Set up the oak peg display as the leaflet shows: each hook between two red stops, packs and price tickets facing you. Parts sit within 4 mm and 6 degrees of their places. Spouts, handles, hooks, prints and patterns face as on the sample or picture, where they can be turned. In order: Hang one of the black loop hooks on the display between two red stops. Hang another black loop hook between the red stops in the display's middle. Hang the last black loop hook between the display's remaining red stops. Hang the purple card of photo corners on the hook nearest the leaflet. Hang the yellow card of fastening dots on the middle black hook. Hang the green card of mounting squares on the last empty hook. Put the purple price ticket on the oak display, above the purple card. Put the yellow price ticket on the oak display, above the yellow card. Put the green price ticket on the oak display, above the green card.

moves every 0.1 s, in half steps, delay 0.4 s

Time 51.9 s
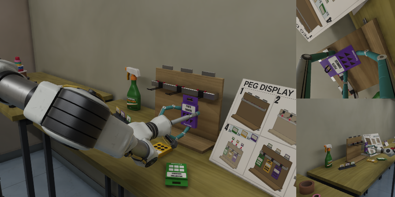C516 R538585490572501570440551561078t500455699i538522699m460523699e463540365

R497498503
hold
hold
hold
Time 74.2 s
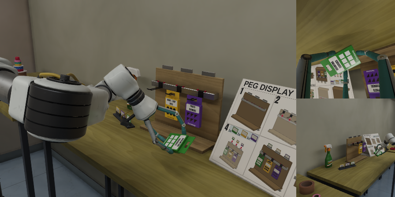C516 R518596457561577517518466592078t500456699i538523699m460523700e457533356

R461496566492470463500e521516533
R457490568493468462500
R451486568492468463500
R446484565492468463500
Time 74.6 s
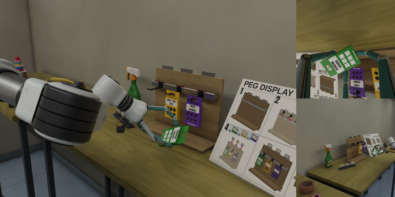C516 R514595469573563526491471595078t500456699i538523699m460523700e460537362

R443480565492468463500
R439480560492468463500
R440476559492470463500
R439476558492470463500i494496500e513516527
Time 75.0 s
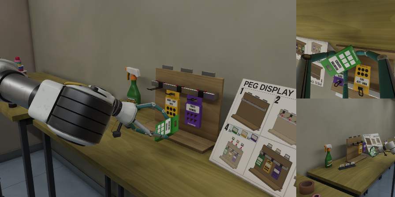C516 R508593481580548537469480593078t500456699i538523699m460523700e464540368

R440478556490470462500e513514530
R444478558489472463500e514512534
R450480558488474462500
R456482561486476460500
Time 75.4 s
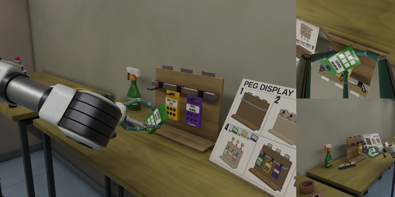C516 R499589492580533550449494586078t500456699i538523699m460523700e467545374

R466486562485478459500
R478488561483480460500
R491490559485484462500
R504492552485486465500e511496537
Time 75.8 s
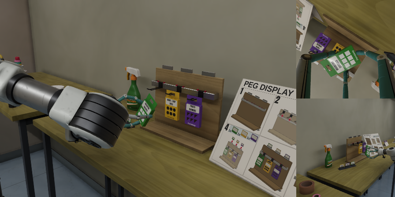C516 R490585502577519560437512577078t500456699i539523700m460523700e470548382

R512496544486490469500
R517498534487492473500
R515498524490494479500
R515498518493496484500
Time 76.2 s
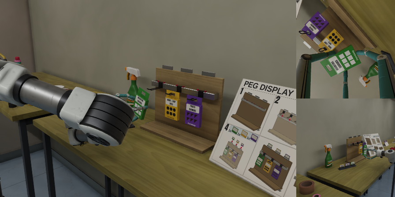C516 R487583513573508567434534567078t500456699i539523700m460523700e473549390

R513496516
R508498511499500496500
hold
hold
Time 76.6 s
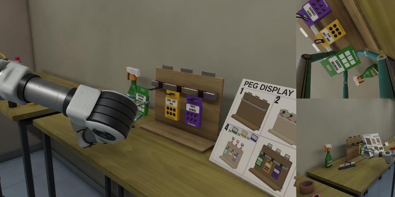C516 R489582519571502570438548562078t500456699i539523700m460523700e474548393

hold
R506498511499500499500
R518498524
R531504537
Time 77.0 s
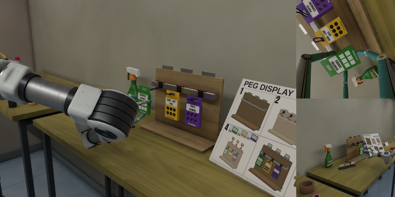C516 R491582520571501571439550561078t500456699i539523700m460523700e474549394

R538508541e507496527
R542510543497500500500e507494530
R541506541e507492530
R531504534
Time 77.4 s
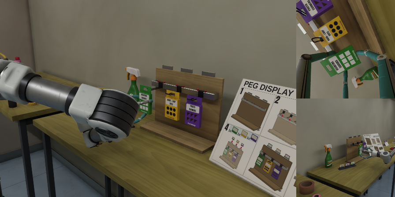C516 R494583523571501571439551561078t500456699i539523700m460523700e475549396

R520504523500500500500
R508502511
hold
hold
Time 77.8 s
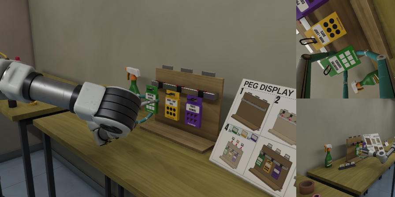C516 R501584530571501570439551560078t500456699i539523700m460523700e476548402

hold
R496500501t500503500i497498500m504497500
R493502501t500499500i500500501m500500501
Ri501500500m499500500
Rt500498500i501501500m499500500
Rt500498500i502501499m498501499
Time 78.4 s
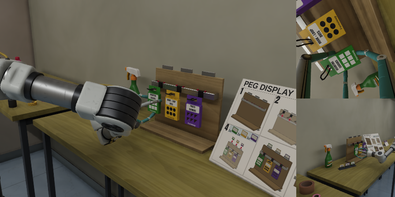C516 R503585532571501571439551560078t500456699i539523700m460523700e476548403

R497498500t500497500i503502500m498501500
Rt500492500i507504500m493504500
Rt500487500i511506500m490506500
hold
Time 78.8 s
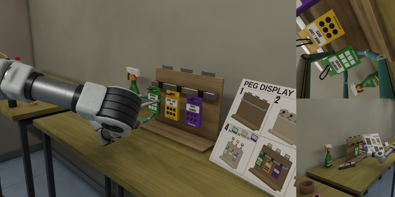C516 R502586532571501571439551560082t500453699i540523700m458524700e476548403

hold
R480498486t500505501i497498500m503498500
R466496471500500503500t500511501i491495500m509495500
R462496467501502513500t500512500i490494500m510494500
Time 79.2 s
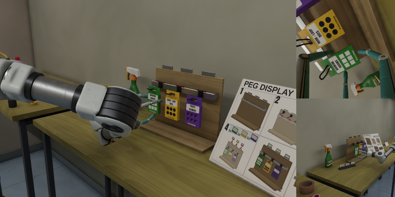C516 R502586532571501571439551560102t500442699i549528700m450529700e476548403

R470492473503504525500t500511500i490494500m510494500
R477492483504506538500t500512500i490494500m510494500e499482470
R482490487504506544500t500512500i490494500m510494500e499476473
R480490489504508547500t500512500i489494500m511494500
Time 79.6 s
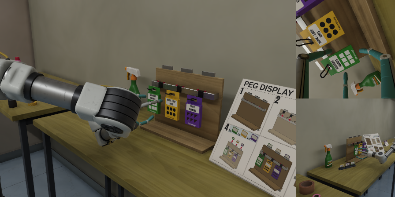C516 R499586529571502571438551560093t500448700i546526700m453527700e475549400

R480490489504510547500t500513500i489494500m511494500
R480492489504512547500t500513500i489494500m511494500
R480490489504514547500t500512500i489494500m511494500
R479492490505516545500t500506500i495497500m509495500
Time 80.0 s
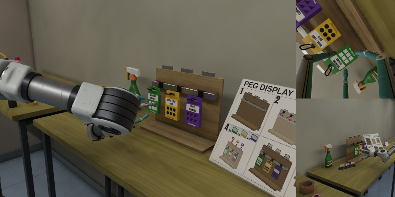C516 R496586526571516569431535563064t500463700i534519700m466520700e475546397

R476492490504516544500t500504500i495497500m505497500
R476492490504518544500t500504499i496497499m503498499
R477490491501520544500t500501500i497498500m501499500e506470503
R476490493501522544500
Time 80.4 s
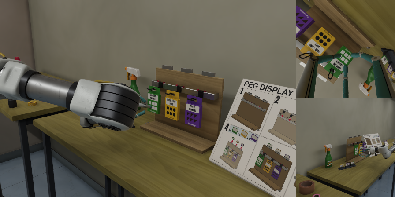C516 R493586523569533564429514569033t500479700i520512700m479512700e475543395

R473490496501522544500
R472492497501524541500
R470492498501526541500
R469492503500528540500
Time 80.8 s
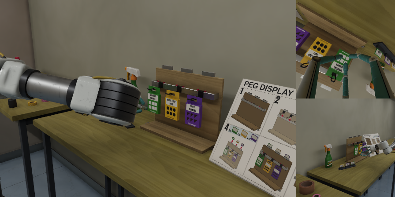C516 R490586521566547559434497575024t500483699i516509699m483510699e476541396

R467492510500530540500
R469492514498530538500
R469494517498532535500
R470494521497532534500
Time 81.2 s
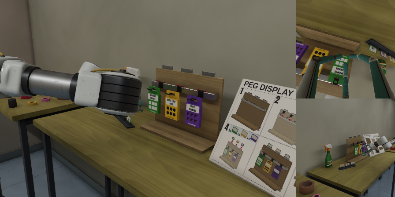C516 R485586520559564550450480584025t500481700i516509700m483509700e478536402

R469494525497534534500
R467496529497536534500
R467496532496536532500e501484564
R466498534497536531500e498484564
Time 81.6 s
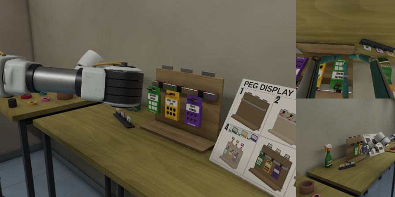C516 R480586522551576540472471591025t500481700i516509700m483509700e479533411

R464498535496538530500
R460502537496540527500
R457504539496540527500
R453506541494540525500
